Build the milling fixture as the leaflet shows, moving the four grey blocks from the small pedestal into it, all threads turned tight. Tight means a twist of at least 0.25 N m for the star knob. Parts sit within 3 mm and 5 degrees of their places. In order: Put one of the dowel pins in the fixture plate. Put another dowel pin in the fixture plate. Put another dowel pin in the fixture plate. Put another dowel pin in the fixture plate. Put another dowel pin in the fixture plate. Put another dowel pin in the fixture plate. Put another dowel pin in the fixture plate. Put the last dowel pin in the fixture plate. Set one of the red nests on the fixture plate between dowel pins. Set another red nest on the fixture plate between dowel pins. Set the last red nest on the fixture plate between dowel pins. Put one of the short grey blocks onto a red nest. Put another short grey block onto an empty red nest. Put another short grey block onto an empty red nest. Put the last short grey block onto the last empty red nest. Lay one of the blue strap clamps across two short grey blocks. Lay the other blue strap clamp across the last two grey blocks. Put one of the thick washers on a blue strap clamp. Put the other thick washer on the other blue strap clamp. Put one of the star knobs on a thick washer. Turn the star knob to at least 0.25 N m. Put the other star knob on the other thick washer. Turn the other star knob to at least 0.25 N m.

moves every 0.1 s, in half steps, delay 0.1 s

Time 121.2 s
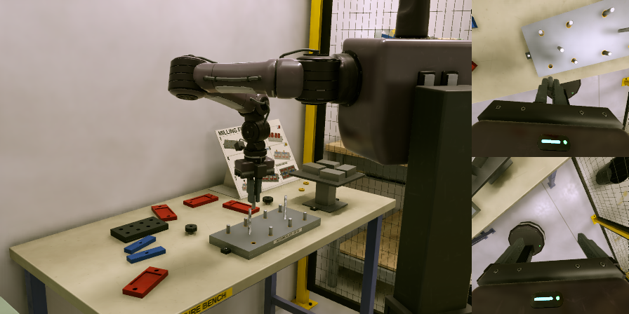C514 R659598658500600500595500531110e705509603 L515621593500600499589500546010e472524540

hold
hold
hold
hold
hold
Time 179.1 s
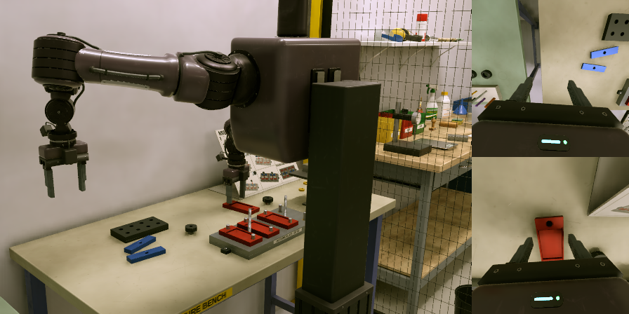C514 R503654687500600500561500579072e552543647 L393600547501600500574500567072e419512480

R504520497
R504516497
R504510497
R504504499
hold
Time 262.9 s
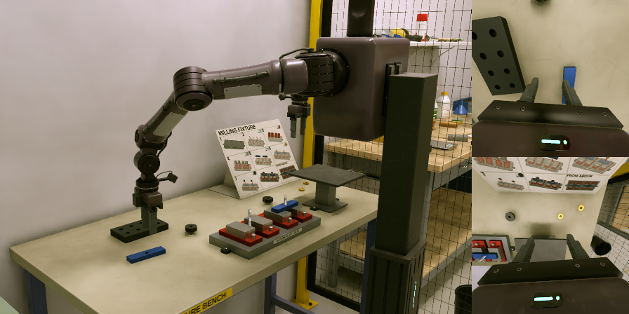C514 R560599731500600500557500582066e630509714 L436646588501600500558500418048e477531544

B499504525
B499502510
hold
hold
hold
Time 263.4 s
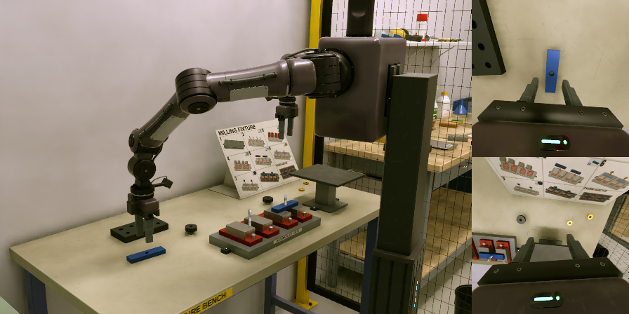C514 R553599728500600500553500585066e624509714 L436646580501600500562500421048e479531538

hold
hold
L501510494
L503518493
L505524493500498500500
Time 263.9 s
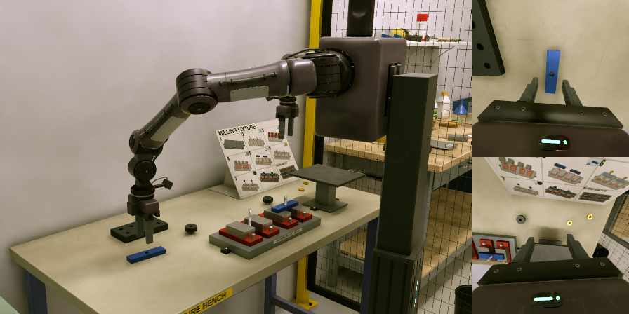C514 R553599728500600500553500585066e624509714 L436649579501600500562499421048e479532539

L501524494
L503518493
L501510496
L501504496500498502500
hold
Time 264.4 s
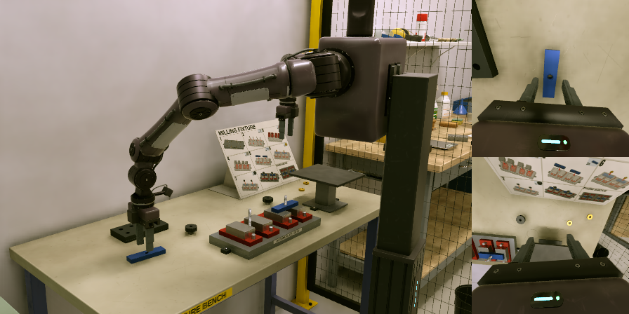C514 R553599728500600500553500585066e624509714 L436653578500600500563500422048e479535539

hold
hold
hold
L505504503
L507510507500502500500
L507516505
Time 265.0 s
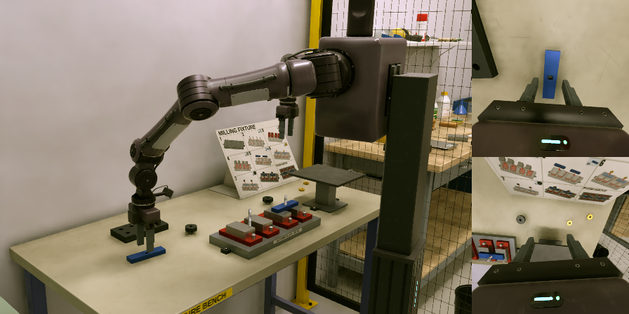C514 R553599728500600500553500585066e624509714 L436654580500600500562500422048e480536540

L504520499
L504520497
L504518497
L502514498
L502512498
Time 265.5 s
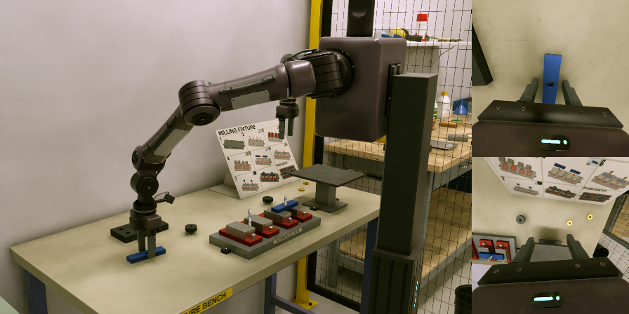C514 R553599728500600500553500585066e624509714 L437660579500600500562500422048e480540543

hold
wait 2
L502498498500500500460
L502498498500500500460
L502498498500500500460
hold
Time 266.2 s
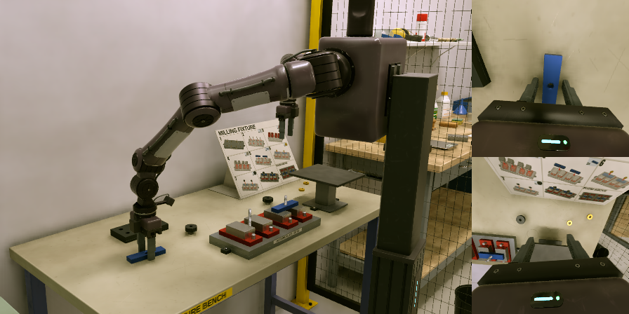C514 R553599728500600500553500585066e624509714 L437660579500600500562500422048e480540543

hold
L504498497502500500463
hold
L502500500500500500500
hold
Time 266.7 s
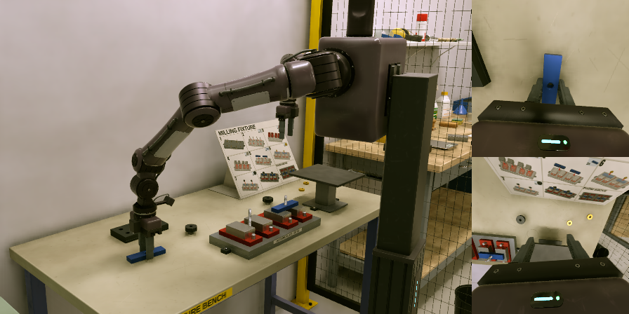C514 R553599728500600500553500585066e624509714 L437660579500600500562500422030e480540543

hold
hold
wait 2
L502482498
L502462498
L500438498
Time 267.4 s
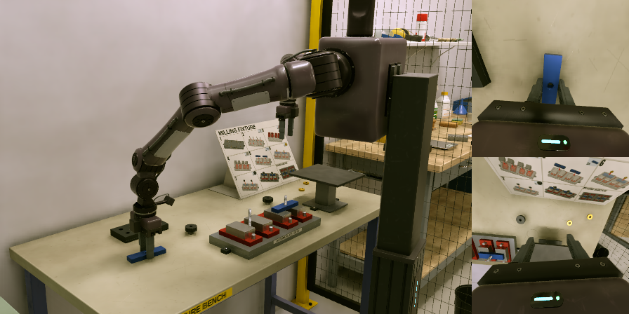C514 R553599729500600500553500585066e624509714 L437658579500600500562500422030e480538541

L504420497
L504404497
L504396497e495444474
L502394498e498440480
L508400501
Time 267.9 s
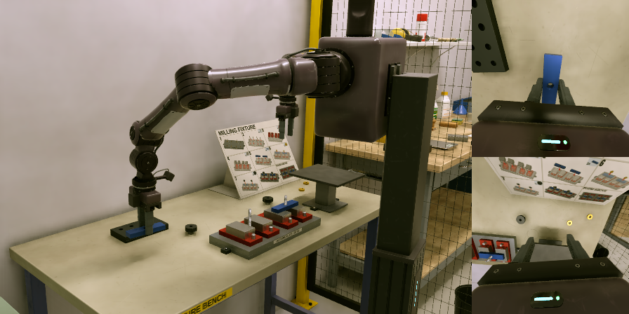C514 R553599728500600500553500585066e624509714 L437632579500600500562500422030e479523531

L541424513500498500500
L574452525500496500500
L591474532500494500500
L598490533500494498500
L600500534500494498500
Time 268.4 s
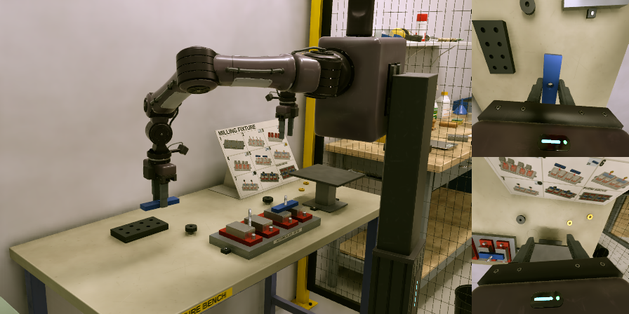C514 R553599728500600500553500585066e624509714 L453620585500600500565500424030e481518524

L598504537
L598504535500496500500e494502521
L598502533500494500500e493504526
L600502534502494500500e492508536
L600504534502494500500
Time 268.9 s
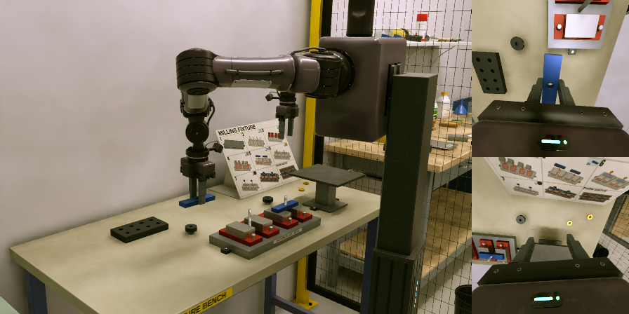C514 R553599729500600500553500585066e624509714 L479622595500600500569500427030e480520529

L598504533500496500500
L596506533500496498500
L589512530500496498500
L576514527502496500500
L561514519502496500500
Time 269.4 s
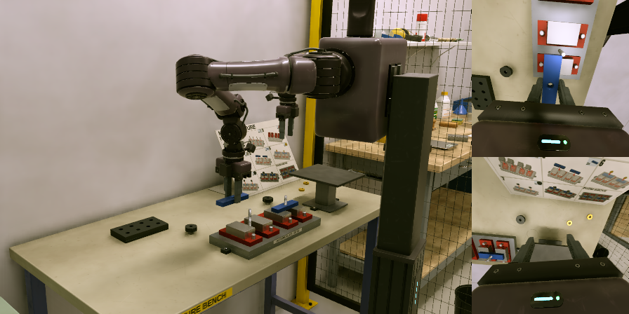C514 R553599729500600500553500585066e623509714 L507625605500600500572500431030e478525544

L545514512e501512538
L530510507
L517506503
L508502501
L502498498500498500500
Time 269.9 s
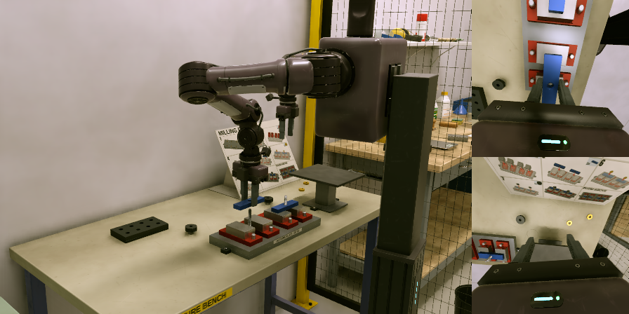C514 R554599729500600500553500585066e623509714 L514628608500600501573500432030e478528551

hold
L499496496500500500500
L502498498
L502502498
L502506500
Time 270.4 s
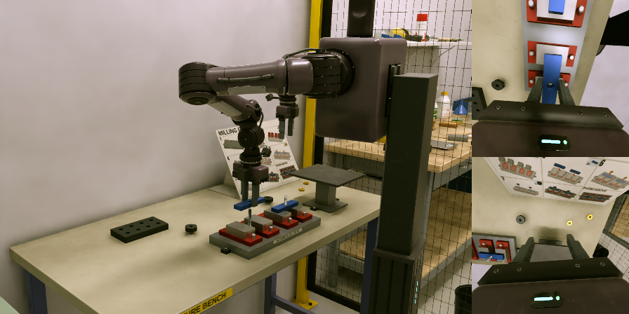C514 R553599729500600500553500585066e623509714 L514629608500600500573500432030e478528551

L500508500
L502508498
L501508496
L502508498
L502508498
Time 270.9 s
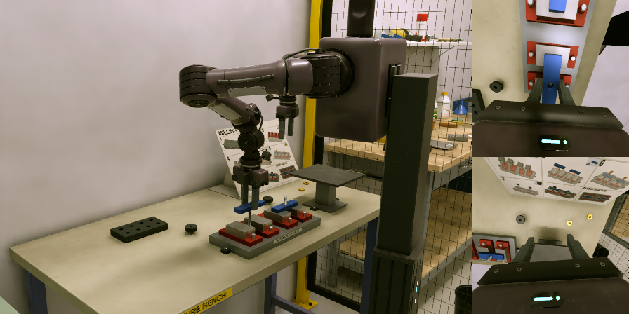C514 R553599729500600500553500585066e624509714 L514632608500600500573500432030e479530551

L502508498
L502508498
L501506496
L501506496
L499508496
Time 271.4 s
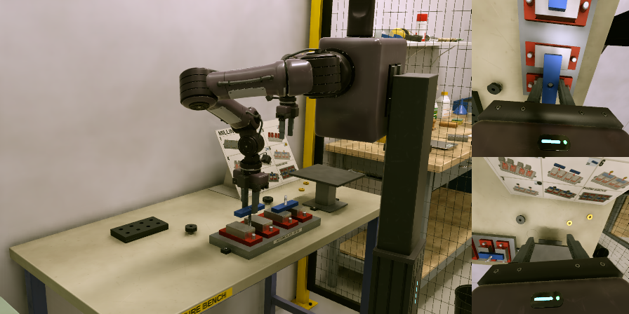C514 R554599729500600500553500585066e624509714 L514635608500600500573500432030e479532552

L500508498
L500508498
L500508498
L501508496
L501508496
